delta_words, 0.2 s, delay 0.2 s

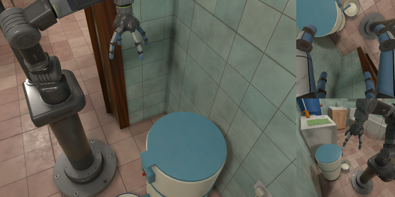R -77 552 777, 6 99 -15, -58 16 80, 150, tips 0 -86 147, 86 0 147, 0 86 147, -86 0 147. Camera 1691, 0 74 67, 100 0 0

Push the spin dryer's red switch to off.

R right 6 down 91 near 71 tipnear 8 ccw 7 tipright 3
